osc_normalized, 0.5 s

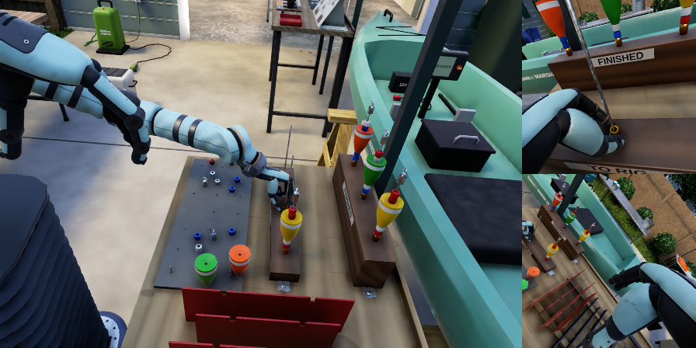R 407 -229 446, 0 0 -100, 100 0 0, 81, tips 13 -10 103, 18 89 104, 3 90 105. L 695 93 38, 17 -47 -86, -94 -34 0, 2, tips 13 -29 104, 13 -51 105, 5 -38 53. Base. Camera 515 -477 616, 15 76 -63, 99 -14 7

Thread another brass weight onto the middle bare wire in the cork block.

[0.000, 0.000, 0.000, 0.000, 0.000, 0.000, -1.00, 0.000, 0.000, 0.000, 0.000, 0.000, 0.000, 0.000, 0.000, 0.000, -0.005, 0.010, 0.003, 0.000, 0.000, 0.000, 0.86, -0.005, 0.078, 0.021, -0.012, -0.063, 0.021, 0.000, 0.000, 0.000, 0.000, 0.000, 0.000]
